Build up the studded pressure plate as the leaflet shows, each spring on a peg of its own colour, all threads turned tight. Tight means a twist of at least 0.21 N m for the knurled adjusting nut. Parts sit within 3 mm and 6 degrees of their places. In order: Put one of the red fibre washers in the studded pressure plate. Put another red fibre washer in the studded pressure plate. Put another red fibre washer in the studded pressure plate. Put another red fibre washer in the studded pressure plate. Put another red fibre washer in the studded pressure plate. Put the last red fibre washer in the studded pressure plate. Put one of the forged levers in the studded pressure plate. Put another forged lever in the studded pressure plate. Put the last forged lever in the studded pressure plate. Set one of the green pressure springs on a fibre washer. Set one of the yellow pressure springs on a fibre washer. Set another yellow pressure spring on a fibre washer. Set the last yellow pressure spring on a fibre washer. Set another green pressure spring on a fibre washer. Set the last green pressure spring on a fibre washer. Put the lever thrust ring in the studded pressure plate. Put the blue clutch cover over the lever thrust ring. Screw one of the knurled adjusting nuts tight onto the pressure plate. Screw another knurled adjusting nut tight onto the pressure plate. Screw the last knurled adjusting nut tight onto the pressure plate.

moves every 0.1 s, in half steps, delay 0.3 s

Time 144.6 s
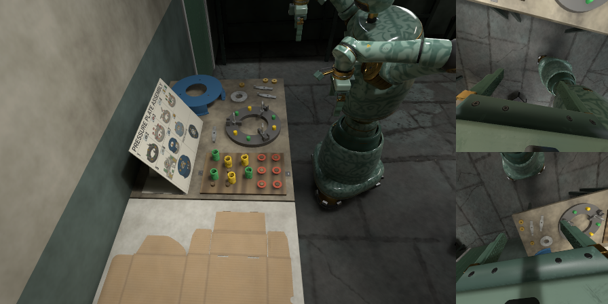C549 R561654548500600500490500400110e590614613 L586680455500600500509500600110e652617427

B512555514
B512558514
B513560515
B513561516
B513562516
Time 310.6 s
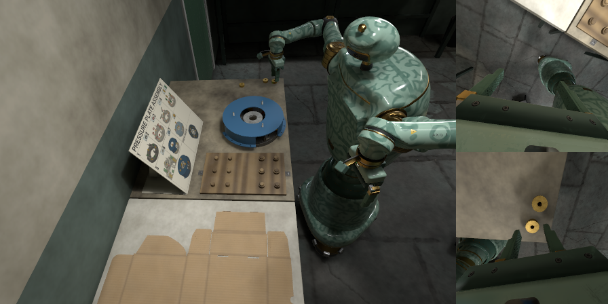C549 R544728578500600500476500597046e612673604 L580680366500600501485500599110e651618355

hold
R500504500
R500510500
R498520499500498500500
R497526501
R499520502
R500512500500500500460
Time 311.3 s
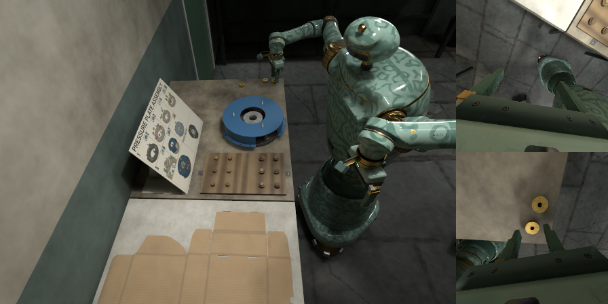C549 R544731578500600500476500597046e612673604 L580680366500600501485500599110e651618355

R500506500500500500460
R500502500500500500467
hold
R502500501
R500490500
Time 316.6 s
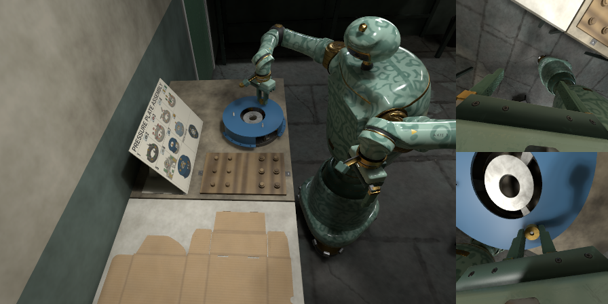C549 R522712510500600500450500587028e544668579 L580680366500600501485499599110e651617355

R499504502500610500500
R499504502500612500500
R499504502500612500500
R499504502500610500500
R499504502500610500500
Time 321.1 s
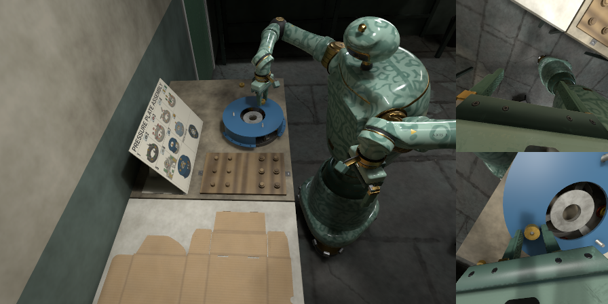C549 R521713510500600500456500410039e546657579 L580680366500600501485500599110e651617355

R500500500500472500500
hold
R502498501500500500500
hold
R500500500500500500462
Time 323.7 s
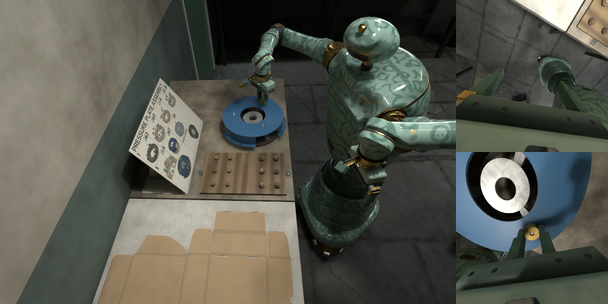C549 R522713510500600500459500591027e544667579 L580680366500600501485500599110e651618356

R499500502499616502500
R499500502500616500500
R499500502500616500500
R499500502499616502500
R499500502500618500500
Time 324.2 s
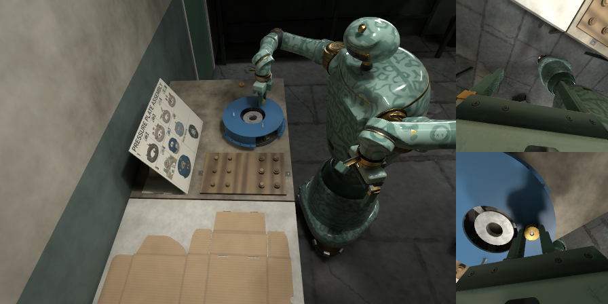C549 R522713510500600500564500577027e544673578 L580680366500600501485499599110e651618356

R498500504500618500500
R498500504499606502500
R499500502499590502500
R499500502500562500500
R499500502500526500500
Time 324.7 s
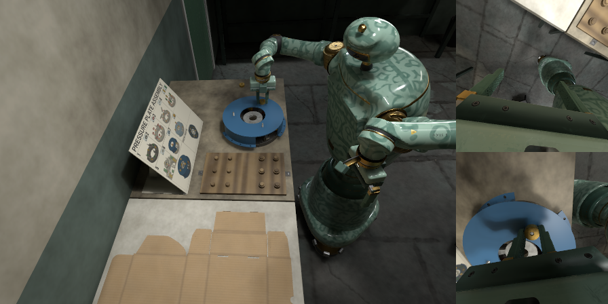C549 R522713510500600500597500477027e543679576 L580680366500600501485499599110e651618356

hold
R498500504502500501500
hold
hold
R499500502500498500511
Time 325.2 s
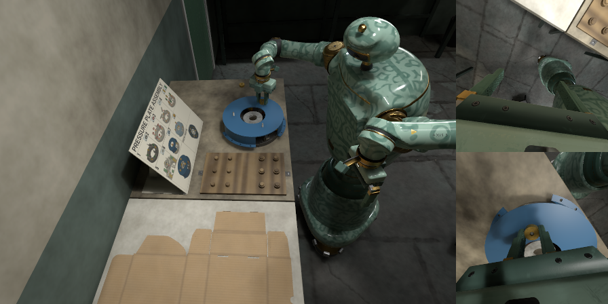C549 R522713510500600500582500443027e543681576 L580680366500600501485500599110e651618356

hold
hold
R502498501
R502498501502482501500
R502498501502450501500
R502500501500420500500
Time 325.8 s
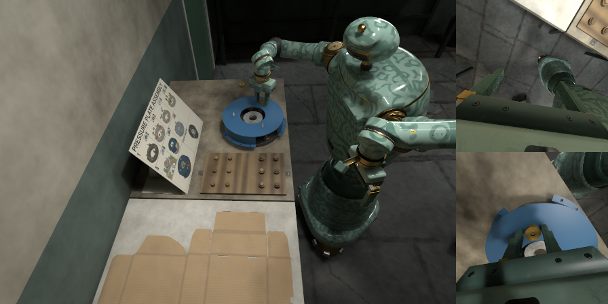C549 R522713510500600500583500444038e543681576 L580680366500600501485500599110e651618356

R500500500500398500500
R500498500500388500500
R500498500500384500500
R502500501500384500500
R502498501500384500500
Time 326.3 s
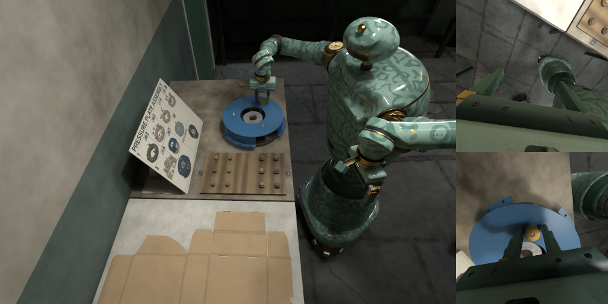C549 R522713510500600501600500507038e543675577 L580680366500600500485500599110e651618356

R502498501501384498500
R501500498501384498500
R501500498500384500500
R500498500500384500500
R502498501500384500500
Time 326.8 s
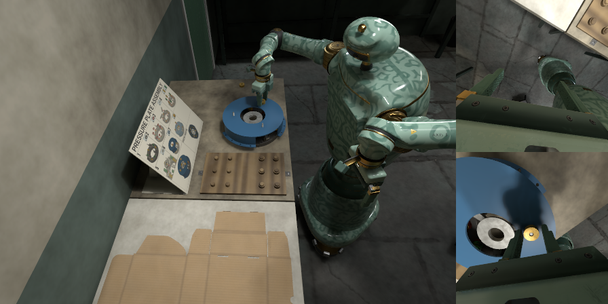C549 R522713511500600501538499592038e544669578 L580680366500600500485500599110e651618356

R502498501500382500500
R500500500500384500500
R500500500500384500500
R500498500501384498500
R502498501501384498500
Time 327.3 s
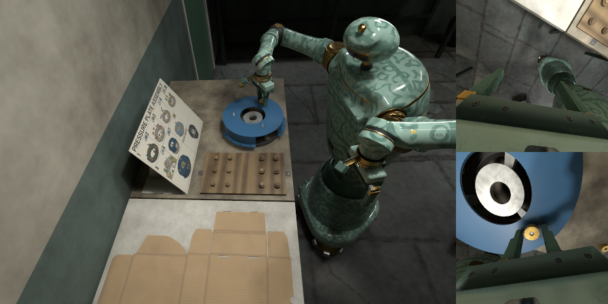C549 R522713510500600501433499575038e544664579 L580680366500600501485500599110e651618356

R502500501498384499500
R500500500498384499500
R500498500501384498500
R500498500500384500500
R502498501500384500500
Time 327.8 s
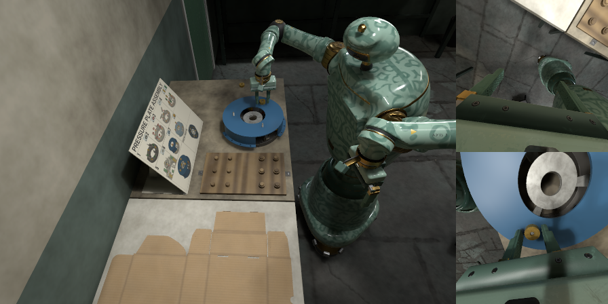C549 R522713510500600500403500474038e545660579 L580680366500600501485500599110e651618356

R502500501500384500500
R500500500500392500500
R501500498501406498500
R500498500500436500500
R502498501500472500500
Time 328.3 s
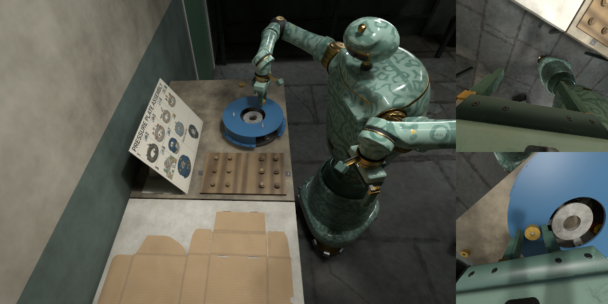C549 R522713511500600500480500402038e546656579 L580680366500600501485500599110e651618356

hold
hold
R500500500500500500500
hold
hold
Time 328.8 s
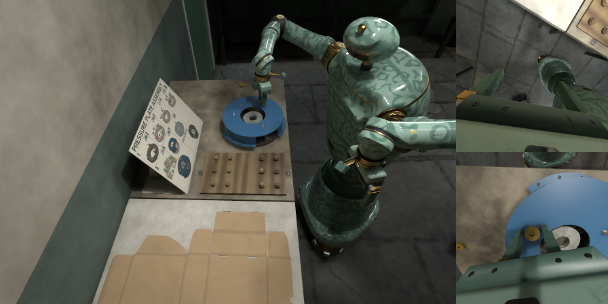C549 R522713510500600500519500402038e546655579 L580680366500600501485500599110e651618356

R500498500500500500462
hold
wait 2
R502500501500518500500
R502500501500550500500
R502500501500580500500
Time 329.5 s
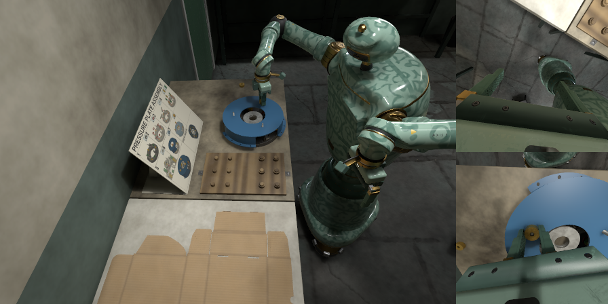C549 R522713510500600500519500402027e546655579 L580680366500600501485500599110e651618356

R502500501502602501500
R501500503502612501500
R501500503499616502500e500510500
R501500503499616502500
R501500503502616501500
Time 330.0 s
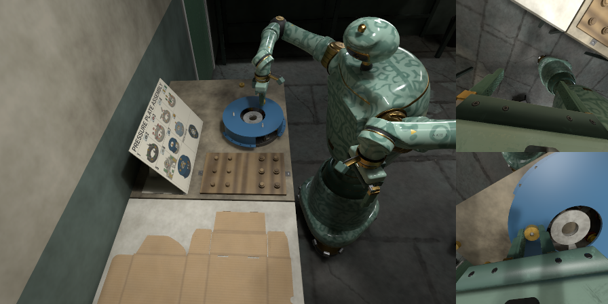C549 R522713510500600500454500411027e545658579 L580680366500600501485500599110e651618356

R501500503502618501500
R501500503499618502500
R501500503500616500500
R501500503502616501500
R501500503502618501500
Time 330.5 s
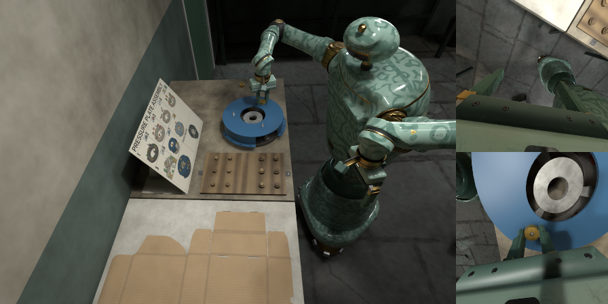C549 R522713510500600500400500502027e545662579 L580680366500600501485500599110e651618355

R501500503502618501500
R501500503502616501500
R501500503502616501500
R501500503502616501500
R501500503502616501500
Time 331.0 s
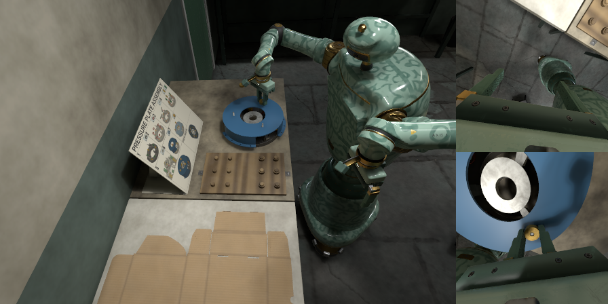C549 R522713510500600500458500591027e544667579 L580680366500600501485499599110e651618355

R501500503502616501500
R501500503502618501500
R501500503502618501500
R501500503502616501500e499514497
R501500503499616502500
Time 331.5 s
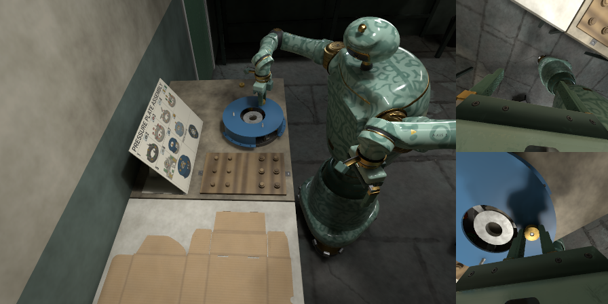C549 R522713510500600500562500578027e544673578 L580680366500600501485499599110e651618355

R501500503499616502500
R499500502500608500500
R499500502500592500500
R499500502500564500500
R499498502500530500500
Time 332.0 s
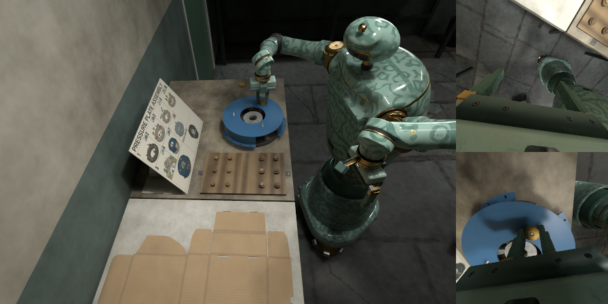C549 R522713510500600500598500480027e543678577 L580680366500600501485499599110e651617355

hold
hold
R499498502500498500511
hold
hold
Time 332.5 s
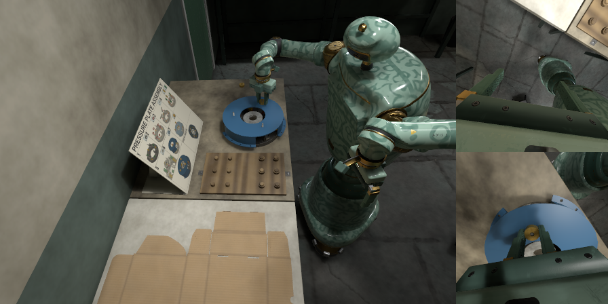C549 R522713510500600500583500444027e543680576 L580680366500600501485500599110e651617355

hold
R502500501500494500500
R502500501500466500500
R500500500500434500500
R500498500500408500500
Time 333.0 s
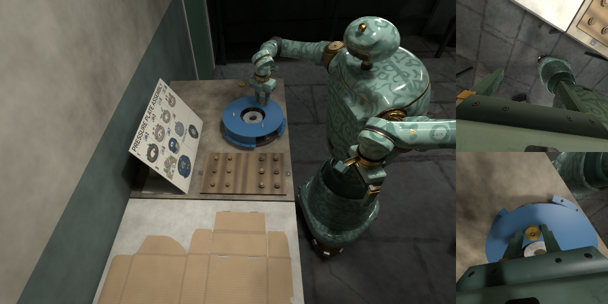C549 R522713510500600500583500444038e543680576 L580680366500600501485500599110e650617355

R500498500500392500500
R503500499500386500500
R502500501500384500500
R500498500500384500500
R500498500500384500500
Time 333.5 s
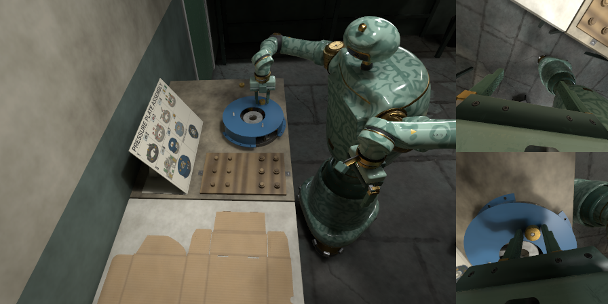C549 R522713510500600500598500518038e544674578 L580680366500600501485500599110e651617355

R502498501500382500500
R502500501500384500500
R500500500500384500500
R500498500500384500500
R503498499500384500500
